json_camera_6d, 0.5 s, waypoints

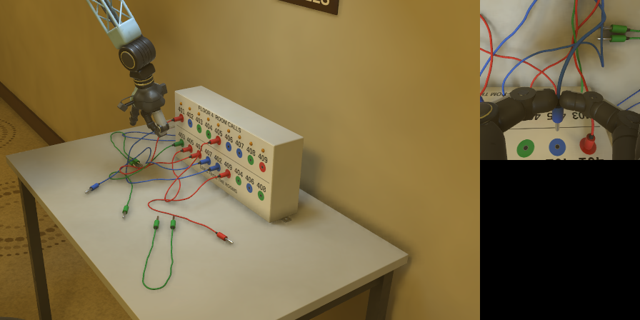R -269 -90 1857, 12 80 59, -57 -43 70, 1, tips 0 -15 157, 30 112 168, 0 9 160, -30 115 166. Base. Camera 888, 3 -90 -43
{"arm": {"position": [-0.269, -0.090, 1.857], "rotation": [-0.810, 0.421, -0.409, -0.574, -0.425, 0.699], "gripper": 0.001, "thumb": [0.000, -0.015, 0.157], "index": [0.030, 0.112, 0.168], "middle": [0.000, 0.009, 0.160], "ring": [-0.030, 0.115, 0.166]}, "base": [0.000, 0.000, 0.000]}

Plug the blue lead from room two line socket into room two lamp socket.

{"arm": {"position": [-0.228, -0.103, 1.886], "rotation": [-0.814, 0.415, -0.407, -0.570, -0.429, 0.701], "gripper": 0.000, "thumb": [0.000, -0.011, 0.155], "index": [0.030, 0.112, 0.168], "middle": [0.000, 0.003, 0.156], "ring": [-0.030, 0.115, 0.166]}, "base": [0.000, 0.000, 0.000]}
